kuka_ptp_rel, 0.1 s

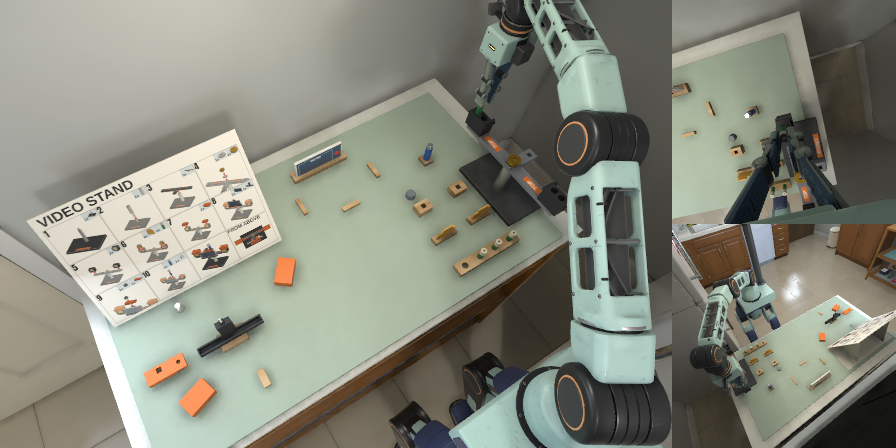R joints 32 60 10 32 -7 89 -26, 619 -326 229, 0 3 -100, -2 -100 -3, 13. Torso joints 377. Base. Camera 169 357 987, 40 -25 -88, -52 -85 0

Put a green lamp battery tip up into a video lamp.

PTP_REL {A1 0.05, A2 0.10, A3 -0.01, A4 -0.01, A5 0.00, A6 -0.10, A7 -0.06}
GRIP(0.0)
